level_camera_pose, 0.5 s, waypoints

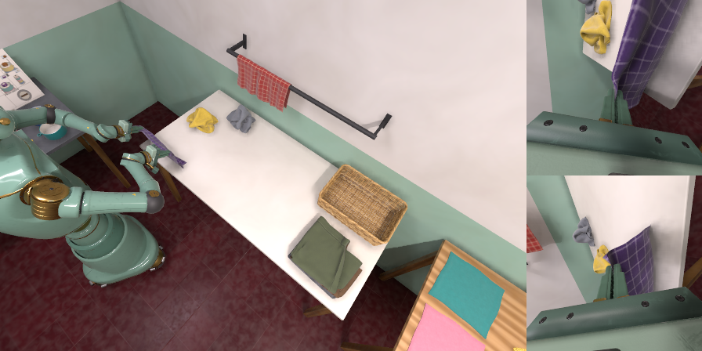R -444 1142 803, 53 55 64, -35 84 -42, 2. L -628 1158 973, 53 56 64, -36 83 -42, 2. Base. Camera 1288, 5 86 51, 100 -6 0
R389785451553555564465584458002 L343789493553556564464583458002 B500500500

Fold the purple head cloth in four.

R395776458548566557457575449000 L348780500547567557457574449000
